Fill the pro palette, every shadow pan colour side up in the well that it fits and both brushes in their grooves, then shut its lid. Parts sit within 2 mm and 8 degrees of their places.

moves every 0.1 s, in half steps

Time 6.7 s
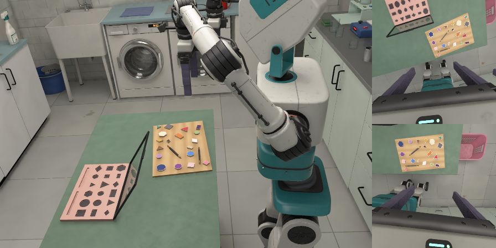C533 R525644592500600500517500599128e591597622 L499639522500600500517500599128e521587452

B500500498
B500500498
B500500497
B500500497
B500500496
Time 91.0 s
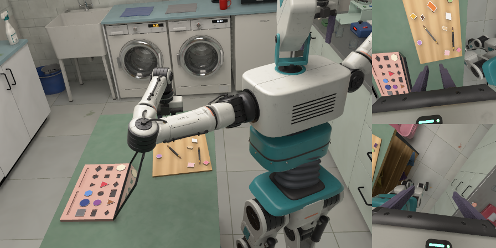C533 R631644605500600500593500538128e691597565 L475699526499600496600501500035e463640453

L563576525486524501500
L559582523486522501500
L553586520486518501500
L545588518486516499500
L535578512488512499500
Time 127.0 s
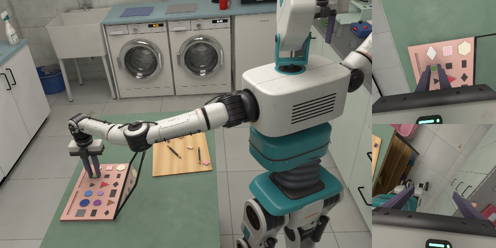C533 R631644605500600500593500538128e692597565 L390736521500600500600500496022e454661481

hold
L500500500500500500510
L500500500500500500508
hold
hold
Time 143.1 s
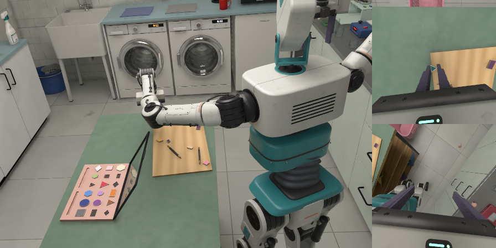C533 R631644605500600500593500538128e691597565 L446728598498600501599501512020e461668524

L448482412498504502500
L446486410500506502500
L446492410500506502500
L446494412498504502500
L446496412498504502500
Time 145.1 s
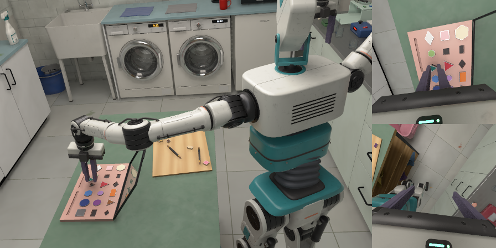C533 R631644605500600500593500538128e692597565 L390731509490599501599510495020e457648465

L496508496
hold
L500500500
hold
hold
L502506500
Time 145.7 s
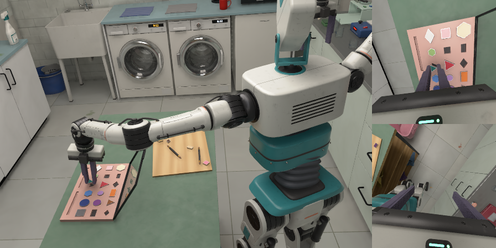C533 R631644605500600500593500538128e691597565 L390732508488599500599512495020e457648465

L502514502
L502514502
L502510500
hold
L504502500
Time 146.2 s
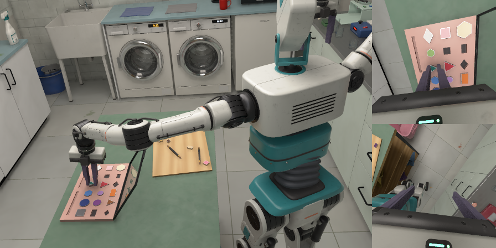C533 R631644605500600500593500538128e691597565 L390735508488599500599512495020e457649465

L504502500502500496500
L502502500500500490500
L498502502499500488500
L498504502499500488500
L498504500500500490500
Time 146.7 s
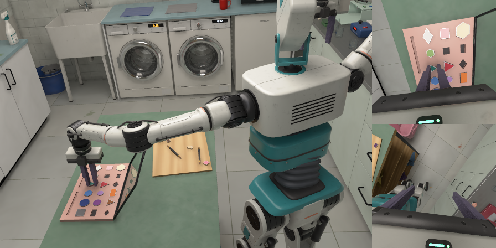C533 R631644605500600500593500538128e691597565 L391736508498600500600502495020e455653469

L500504500500500494500
L500502500500500498500
hold
hold
L500500500500500500510
L500500500500500500509
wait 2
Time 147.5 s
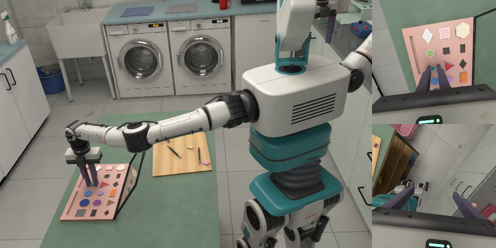C533 R631644605500600500593500538128e692597565 L391736508500600500600500495027e455655471

hold
hold
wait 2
L500490502
L504478510
L515470529498496498500
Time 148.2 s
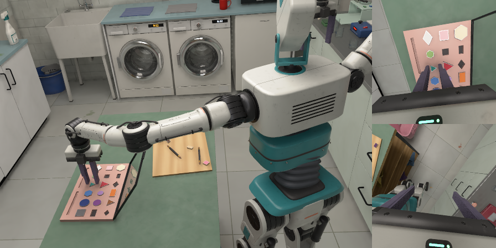C533 R631644605500600500593500538128e691597565 L391733510500600500600500496029e455654471

L526470551494494498500
L541472572492490498500
L552474584492488498500
L560476585492486498500e494510534
L566478581490484498500
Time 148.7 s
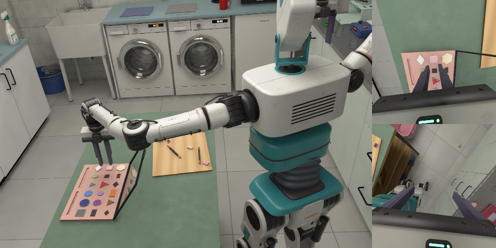C533 R631644605500600500593500538128e691597565 L405726530501600493600499507029e454657477

L574480577490482496500
L579484573490480496500
L585486564490478496500
L593486556490478496500
L598488544488476497500
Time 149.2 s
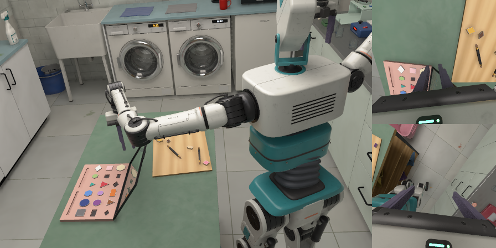C533 R631644605500600500593500538128e691597565 L428721547505598483597499526029e453661489

L604492533488474497500
L607496521490474496500
L611500509490474496500e500502508
L612502497492474494500e500500498
L612504487492474494500
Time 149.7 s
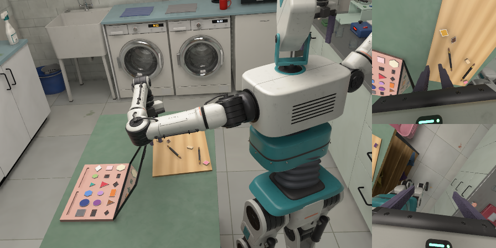C533 R631644605500600500593500538128e691597565 L457720550512596476587501549029e453663492

L609508477492476494500
L609510473494476494500
L607514467496476494500
L604516461496476492500
L604518457496478492500
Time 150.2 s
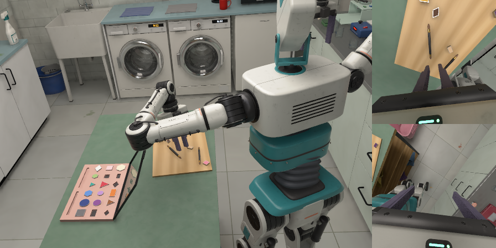C533 R631644605500600500593500538128e691597565 L486724542520595475575502566029e453664487

L600520459496480492500
L587520466498484494500
L567520473500486494500
L541518482
L520514491500496496500
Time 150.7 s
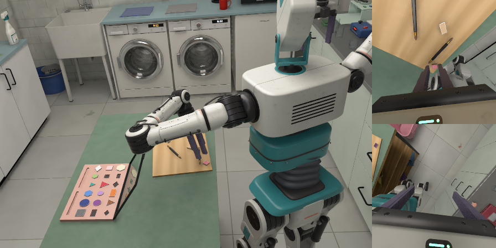C533 R631644605500600500593500538128e691597565 L504729534526594476567500574029e454665483

L508508498
hold
hold
L512510489
L523520481
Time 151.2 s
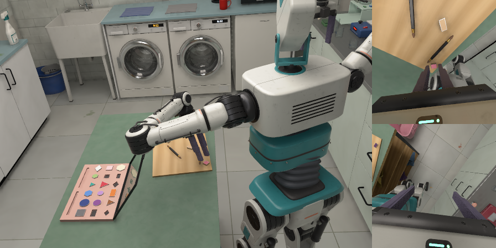C533 R631644605500600500593500538128e691597565 L506731532527593476567500575029e454665482

L521522483
L512520491
L506516494
L502510498
hold
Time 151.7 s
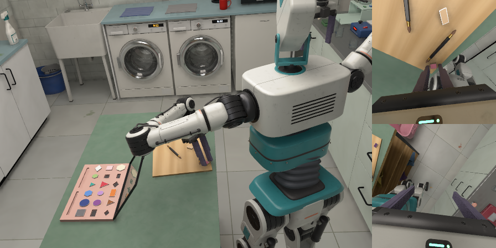C533 R631644605500600500593500538128e691597565 L509735530527593476567500575029e454666481

hold
L500500500
hold
L500500500500500500471
hold
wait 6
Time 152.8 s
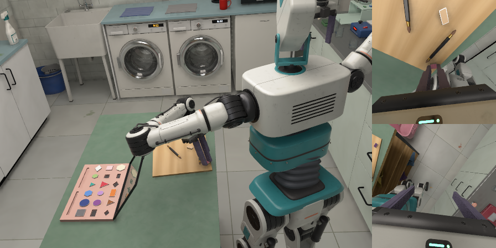C533 R631644605500600500593500538128e691597565 L509735531527593476566500575019e454666481

L498490500
L490478504500502500500
L471468513500506502500
L447466522498510502500
L423466531498514502500
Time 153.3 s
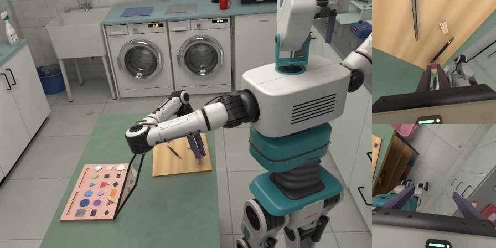C533 R631644605500600500593500538128e691597565 L500728534525593475570500571019e454664482

L408470538498520502500
L402474540498522504500
L400480539498524504500
L396482537500524504500e497498532
L393484533502524502500e497488532
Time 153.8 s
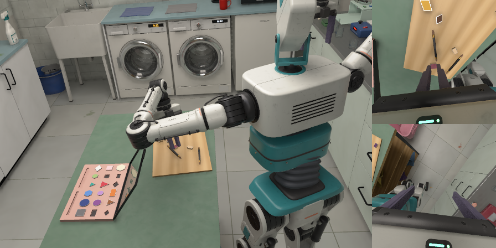C533 R631644605500600500593500538128e691597565 L473722545518593469584502555019e453665490

L393488529502526502500e495476532
L391492523502526502500e495474532
L389494517502526502500e497478526
L386496509502528500500e499482524
L386500499504528500500
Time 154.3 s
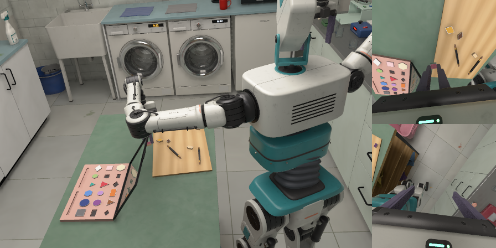C533 R631644605500600500593500538128e691597565 L444719549513594467594499533019e453659498

L387504489504528500500
L393510473506528500500
L398516461506528498500
L403520444506526498500
L415524434504524498500
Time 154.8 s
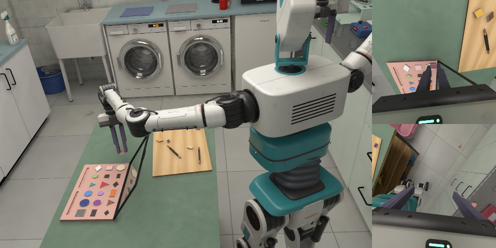C533 R631644605500600500593500538128e691597565 L416723539509595470599493509019e453658498

L426528421504522500500
L436532417504518500500
L453530424504514500500
L469524439504510498500
L484518461
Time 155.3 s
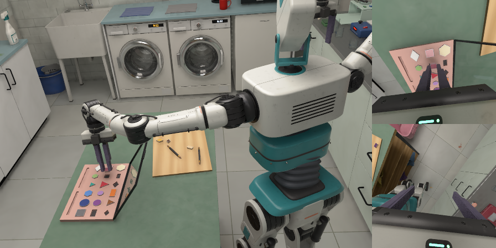C533 R631644605500600500593500538128e691597565 L403730520507596472599491495019e452658488

L493512478
hold
L500502498
hold
L500500500
hold
L500506500
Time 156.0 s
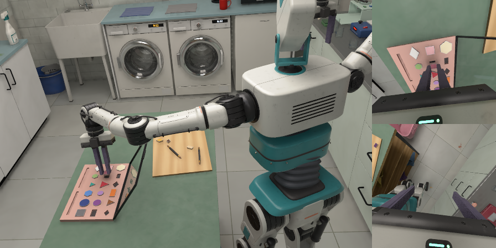C533 R631644605500600500593500538128e691597565 L403731519507596472599491495019e453658486

L500514500
L500514498
L500510498
L498506498
L496502498
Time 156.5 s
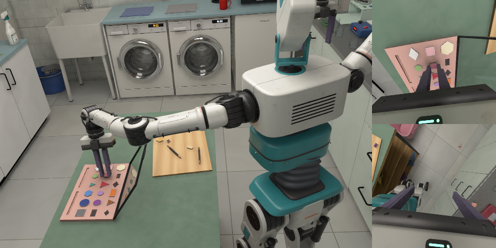C533 R631644605500600500593500538128e691597565 L403734518507596472599491495019e453659487

L496502498498500504500
L498502500494500508500
L500502500490500510500
L502504500490500510500
L502504502492500508500
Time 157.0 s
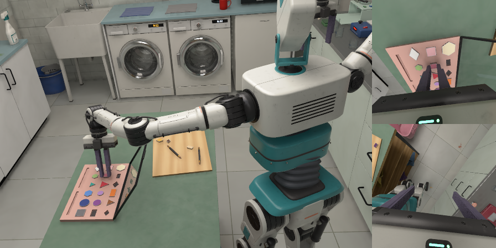C533 R631644605500600500593500538128e691597565 L403735518500594467600498495019e453659486

L500502502494500504500
hold
hold
L500500500502500500510
L500500500502500500509
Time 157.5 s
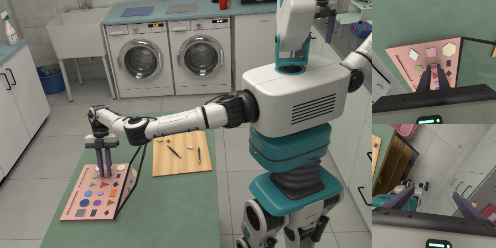C533 R631644605500600500593500538128e691597565 L403735518498593464600500495019e453660487

L500500500500500500500
hold
hold
hold
hold
hold
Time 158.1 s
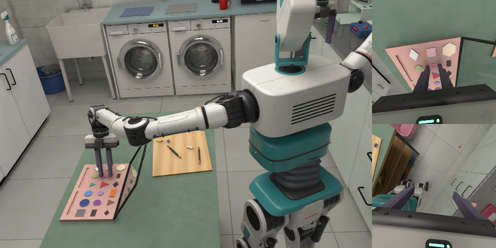C533 R631644605500600500593500538128e691597565 L403735518498593464600500495028e453660487

L502490502
L504478508500498500500
L513468525502494502500e500486502
L524462547506488502500
L537464564510478504500
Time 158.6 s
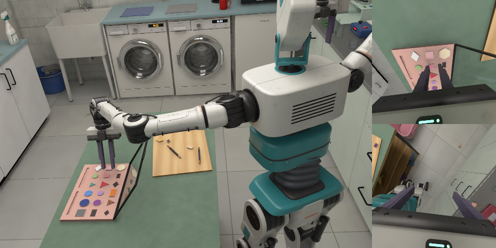C533 R631644605500600500593500538128e692597565 L406728526500595468600501502028e452657488

L550470578512472505500
L556478582512470505500
L560486581512468505500
L560492577514468505500
L561496573514468503500
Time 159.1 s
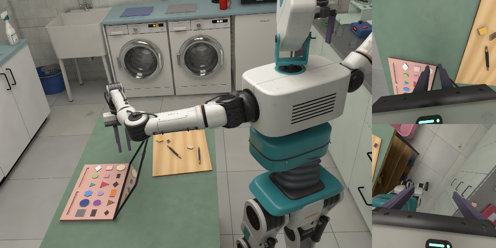C533 R631644605500600500593500538128e692597565 L422723547501598480595505531028e452658492

L563498573514466503500
L565502573512466503500e501500518
L567506571512468503500e501502520
L567508571514468503500
L569514569514466503500
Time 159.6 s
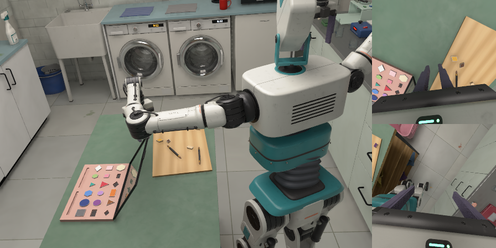C533 R631644605500600500593500538128e691597565 L440724567502600492580503559028e453660497

L569516567512468503500
L561520557510474504500
L546524544508480502500
L525522525506488500500
L511516512504494500500
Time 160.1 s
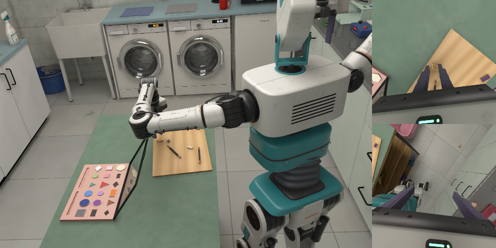C533 R631644605500600500593500538128e691597565 L453730578500600500567500574028e454664503

L504508504
hold
L500500500
hold
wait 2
L504512496
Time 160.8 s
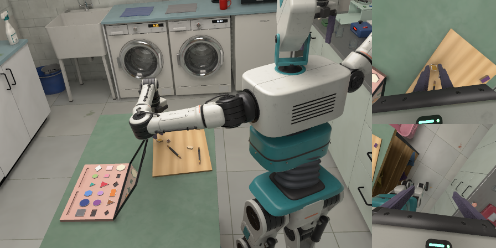C533 R631644605500600500593500538128e691597565 L453731579500600500567500574028e454664503

L508522494500502500500
L506524494
L502520498
L500514500
L500508500
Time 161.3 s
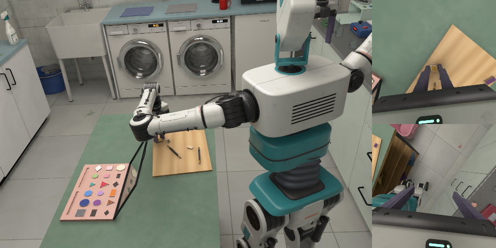C533 R631644605500600500593500538128e691597565 L454736578500600500568500574028e454666502

hold
hold
hold
L500500500500500500472
hold
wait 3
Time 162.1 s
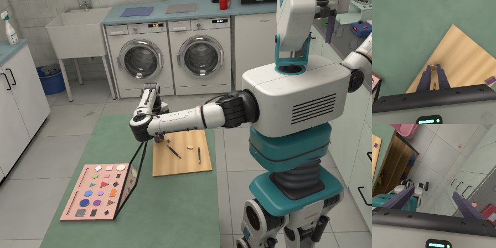C533 R631644605500600500593500538128e691597565 L454736578500600500568500574019e454666502

hold
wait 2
L500488500
L496476496500502500500
L479466485500510502500
L463462474502520502500
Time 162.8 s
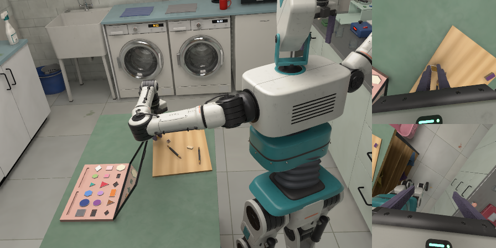C533 R631644605500600500593500538128e691597565 L451731576499600501572500570019e454664501

L448464462502530502500
L440472455502536502500
L438478453502536502500
L440484451502536504500
L444488450502538504500
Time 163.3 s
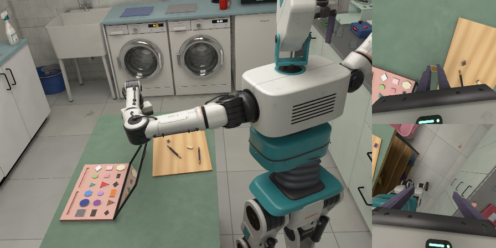C533 R631644605500600500593500538128e691597565 L435724563498600504591500542019e453659488

L448492450502538504500
L452494448502536504500
L456494446502536504500
L459496444500538502500
L463498444500538502500
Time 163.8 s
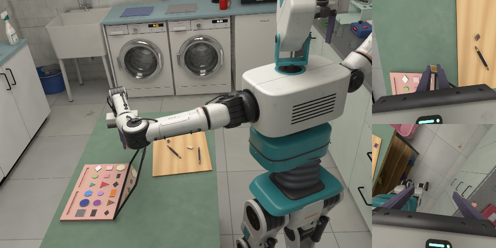C533 R631644605500600500593500538128e691597565 L423723549497600506600502508019e454654476

L465502439502538504500
L471504435502538502500
L477504433502538502500
L481508433502536502500
L485510429502536502500
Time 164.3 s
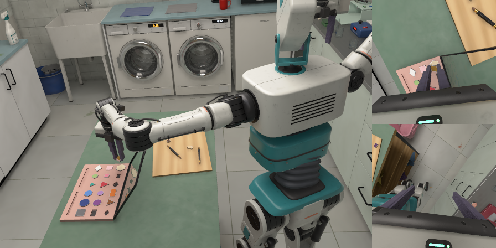C533 R631644605500600500593500538128e691597565 L416724531498600510596505473019e457647463

L489512424500538502500
L495516422502538502500e524474455
L499520424502536502500e526482455
L501522434502532502500e521484467
L502524446500526500500
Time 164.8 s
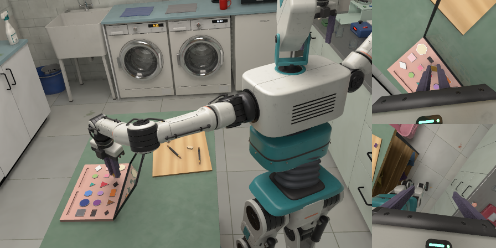C533 R631644605500600500593500538128e691597565 L415729511500599512582507444019e464641451

L500522466500516500500
L499516484500508500500
hold
L500502500
hold
hold
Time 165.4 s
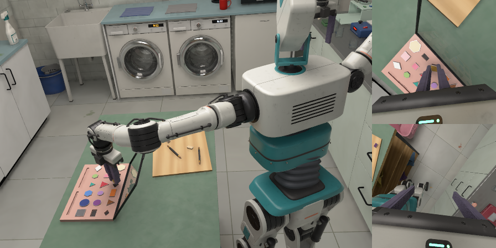C533 R631644605500600500593500538128e691597565 L415732508501599511579507439019e465640450

L500508500
L500514500
L500514498
L500510498
L500506496
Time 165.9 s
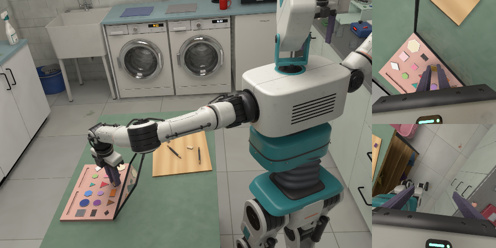C533 R631644605500600500593500538128e691597565 L415735507501599511579506439019e464640451

L500502496
L500500496496500500500
L500502498492500500500
L500504500488500501500
L500504500486500501500
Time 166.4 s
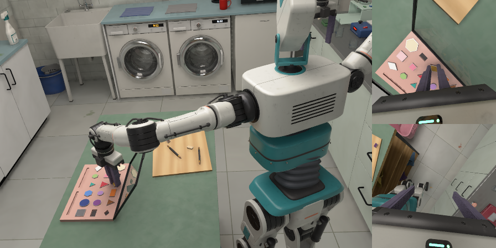C533 R631644605500600500593500538128e691597565 L415736507500600505579503439019e463641452

L498504502488500501500
L500504502492500500500
hold
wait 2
L500500500500500500510
L500500500500500500507
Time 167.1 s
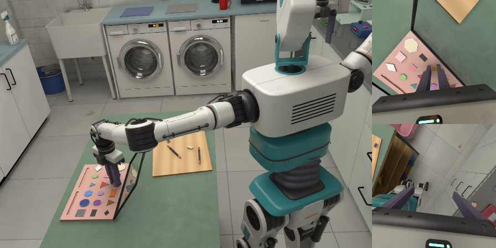C533 R631644605500600500593500538128e691597565 L415736507500600500579500439019e462642455

hold
hold
hold
hold
hold
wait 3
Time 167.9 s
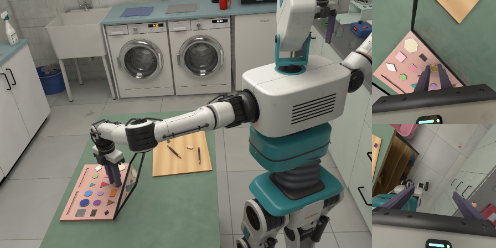C533 R631644605500600500593500538128e691597565 L415736507500600500579500439026e462642455

L500490502
L498478510
L499468532500498502500
L501464558502496502500
L504462582502494502500
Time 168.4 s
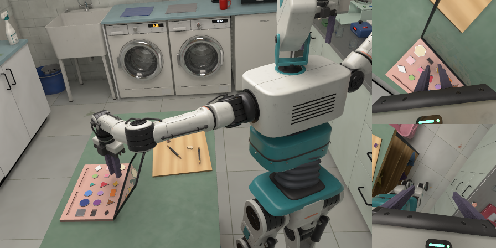C533 R631644605500600500593500538128e691597565 L415729516499600501580501441026e461643457

L506460598502494504500
L513462604502492504500
L523466603504488504500
L538472598504486504500
L552478596502486504500
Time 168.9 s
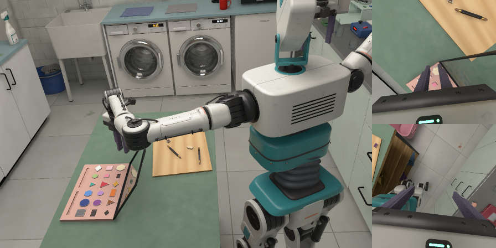C533 R631644605500600500593500538128e691597565 L422720543495600503586506449026e455651471

L566488587502486502500
L576496581502486500500
L581502572502488500500e492514550
L587506568502488500500
L589510566500488498500
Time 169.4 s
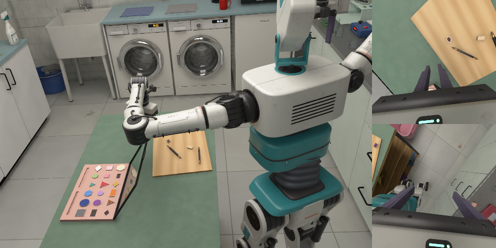C533 R631644605500600500593500538128e691597565 L444719564494600504592507460026e453657485

L591514564500488496500
L591514562500490498500
L593514560500490498500
L593514560500490496500
L593516560500492496500
